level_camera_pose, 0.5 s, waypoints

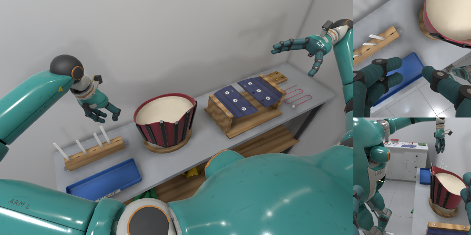R 376 391 585, -85 16 -51, -52 -10 85, 126, tips 0 -75 146, 12 74 147, -12 74 147. L -256 503 448, 8 98 20, 99 -5 -15, 25, tips 0 22 146, 12 -21 146, -12 -20 146. Base. Camera 804, -3 75 66, 100 4 0
R594598396415516449448490585126t500500500i500500500m500500500 L436626362508598520599495485025t500500500i500500500m500500500 B500500500

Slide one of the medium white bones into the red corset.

L389641357518597519597485483025i500500501
